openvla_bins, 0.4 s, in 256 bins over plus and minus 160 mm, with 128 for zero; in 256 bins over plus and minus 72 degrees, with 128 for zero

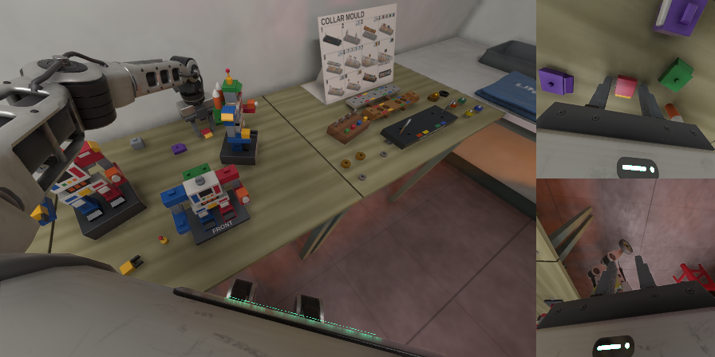R 529 67 291, -14 70 70, 73 56 -40, 33. L -229 -176 673, 0 59 81, 80 -49 35, 47. Base. Head 12 54. Camera 456, 0 -59 -81

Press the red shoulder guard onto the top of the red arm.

128 128 128 128 128 128 76 128 129 129 128 128 128 16 128 128 128 128 128
